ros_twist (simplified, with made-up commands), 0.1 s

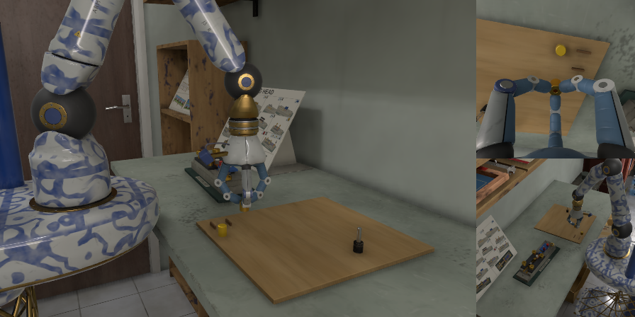R 376 -117 68, 0 -1 -100, 35 94 -1, 15, tips 0 -16 132, 13 7 132, -13 7 132. Base. Camera 39 -784 351, 42 87 -24, 90 -44 -1

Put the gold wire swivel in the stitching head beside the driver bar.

twist: {linear: {x: 0.047, y: 0.219, z: 0.058}, angular: {x: 0.00, y: -0.01, z: 0.47}}
gripper: {position: 0.000}
thumb: {thumb_x: 0.000, thumb_y: 0.000, thumb_z: 0.000}
index: {index_x: 0.000, index_y: 0.000, index_z: -0.010}
middle: {middle_x: 0.013, middle_y: -0.003, middle_z: -0.014}
cmd_vel: {linear: {x: 0.000, y: 0.000}, angular: {z: 0.00}}
